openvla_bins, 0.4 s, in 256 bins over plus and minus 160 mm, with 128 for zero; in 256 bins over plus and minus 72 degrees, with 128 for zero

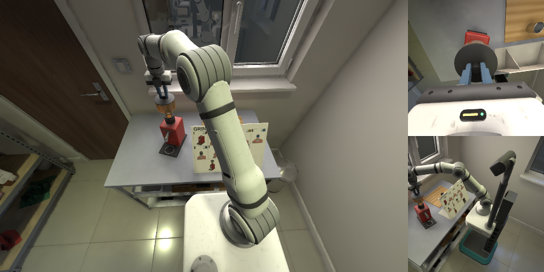R -206 -205 695, 0 62 78, 100 1 -1, 20. Base. Camera 1600, 0 -62 -78

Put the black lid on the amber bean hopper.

128 129 130 128 128 128 79 128 128 128
